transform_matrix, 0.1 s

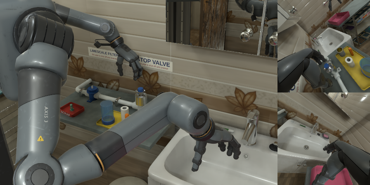R 389 -425 216, 0 1 -100, 100 0 0, 96, tips 17 -13 122, 29 106 123, 6 107 125, -18 107 121. L 537 225 185, 1 0 -100, -41 91 0, 62, tips 17 -7 124, 27 -86 125, 6 -86 124, -13 -41 66. Base. Camera -158 -917 819, 48 74 -48, 82 -57 -5
right matrix: -0.001 1.000 0.004 0.389 1.000 0.001 0.009 -0.425 0.009 0.004 -1.000 0.216; gripper: 0.096; thumb: 0.017 -0.013 0.122; index: 0.029 0.106 0.123; middle: 0.006 0.107 0.125; ring: -0.018 0.107 0.121
left matrix: -0.911 -0.413 0.011 0.537 -0.413 0.911 0.005 0.225 -0.012 0.000 -1.000 0.185; gripper: 0.062; thumb: 0.017 -0.007 0.124; index: 0.027 -0.086 0.125; middle: 0.006 -0.086 0.124; ring: -0.013 -0.041 0.066
base: 0.000 0.000 0.000

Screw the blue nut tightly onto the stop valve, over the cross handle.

right matrix: 0.000 1.000 0.004 0.389 1.000 0.000 0.008 -0.425 0.008 0.004 -1.000 0.216
left matrix: -0.842 -0.539 0.010 0.521 -0.539 0.842 0.007 0.243 -0.012 0.001 -1.000 0.191; ring: -0.013 -0.040 0.067
